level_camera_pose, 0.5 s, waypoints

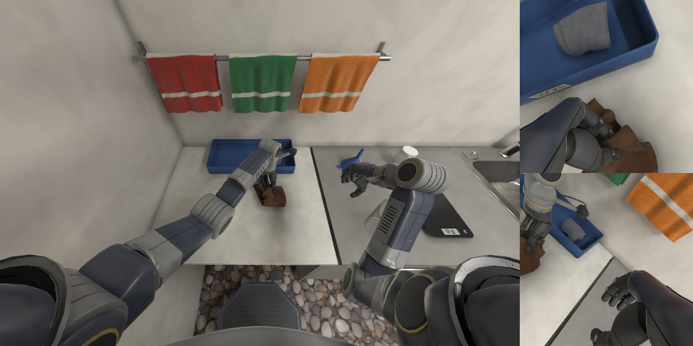R 304 495 325, 0 100 0, -14 0 99, 43, tips 15 18 124, 21 75 125, 4 76 125, -13 76 122, -28 78 109. L 56 667 427, 19 82 -54, 27 -57 -77, 5, tips 15 -29 126, 22 -50 125, 3 -49 126, -12 -45 121, -28 -49 109. Base. Head 0 52. Camera 985, 0 79 61, 100 0 0
R576624331500600500486500599043t500500500i500500500m500500500r500500500l500500500 L514667357519582446527443423005t500500500i500500500m500500500r500500500l500500500 B500500500 E500500

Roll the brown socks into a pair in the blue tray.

R576624331500600500486500599042 L513667359514589457530455416031t499509499i501477501m501479499r499473501l499475501
